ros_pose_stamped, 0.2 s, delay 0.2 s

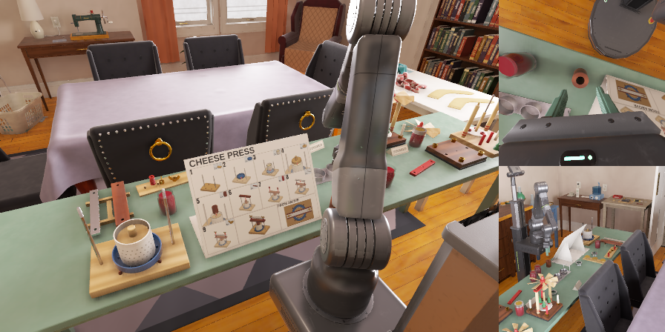R 367 -252 134, 0 1 -100, -38 92 1, 56. Base. Camera -232 375 731, 75 -35 -56, -42 -91 1
pose: {position: {x: 0.3671, y: -0.2519, z: 0.1337}, orientation: {x: -0.194, y: 0.981, z: 0.007, w: 0.002}}
gripper: {position: 0.0556}
base: {forward: 0.0000, left: 0.0000, turn_left: 0.000}

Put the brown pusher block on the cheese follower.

pose: {position: {x: 0.3677, y: -0.2596, z: 0.0921}, orientation: {x: -0.194, y: 0.981, z: 0.003, w: 0.001}}
base: {forward: -0.0001, left: 0.0002, turn_left: 0.000}
